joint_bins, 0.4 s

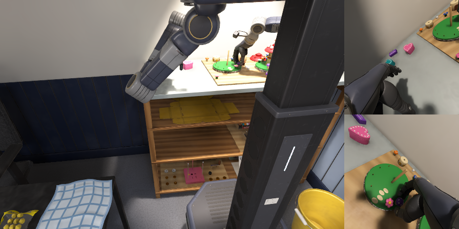R joints 42 77 -95 98 50 -68 56, 527 -132 914, -8 -2 -100, 99 12 -9, 26, tips 15 25 124, 24 66 125, 7 67 125, -10 43 56, -22 42 51. L joints 71 46 -73 130 36 -98 32, 407 234 975, 0 0 -100, -100 0 0, 96, tips 15 12 123, 21 -106 124, 4 -106 125, -13 -107 122, -28 -104 102. Torso joints 585. Base. Camera -532 367 1303, 83 -8 -55, -11 -99 -3

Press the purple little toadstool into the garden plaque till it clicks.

129 128 129 130 126 128 129 74 128 128 128 128 128 128 128 128 128 128 127 134 129 126 133 128 128 128 128 128 128 128 255 128 128 128 128 128 128 128 128 128 128 128 128 128 128 128 128 128 128 128
